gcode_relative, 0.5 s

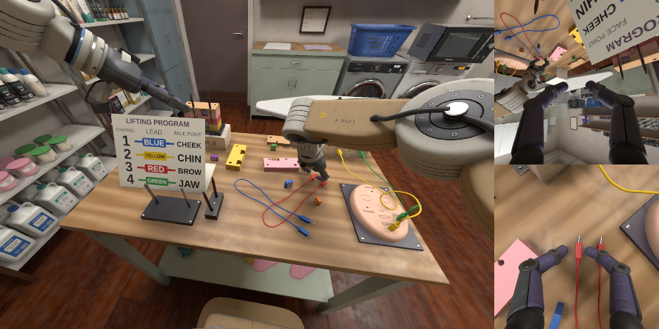R 556 -161 24, 36 -34 -87, -68 -73 0, 26, tips 0 -22 146, 0 21 146. L 467 222 292, 53 -48 -70, 67 74 0, 27, tips 0 22 146, 0 -21 147. Base. Camera 114 14 460, 72 10 -69, 14 -99 0

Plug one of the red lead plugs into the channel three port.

T1 G91 G1 X-1.7 Y-1.1 Z-7.3 A0.0 B0.0 C0.0 S21.3
T1 M100 (thumb) 0.0 4.8 0.0
T1 M100 (index) 0.0 -4.1 0.1
